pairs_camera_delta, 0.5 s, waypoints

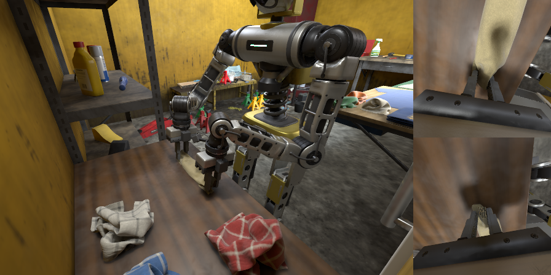R -100 72 792, -4 93 37, 84 -17 51, 22. L 16 152 632, -10 89 45, 83 -17 53, 22. Base. Camera 1269, -2 -89 -46

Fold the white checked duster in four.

R: position x=-5 y=-39 z=-27 rotation rx=-3.9 ry=-2.4 rz=+3.6 grip=+3 | L: position x=-2 y=-37 z=-31 rotation rx=-4.5 ry=-3.3 rz=+6.7
